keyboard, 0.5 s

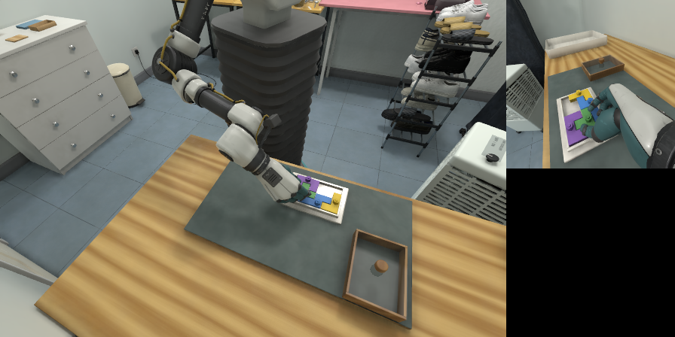R 116 511 372, 59 75 30, 45 1 -89, 17, tips 14 23 125, 15 67 125, 7 43 74, -10 40 66, -21 39 59. Base. Camera 569, -3 76 65, 100 4 0

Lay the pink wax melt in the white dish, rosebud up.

> a25 r6 w28 k1 e19 j3 x3 thumb 0 2 0
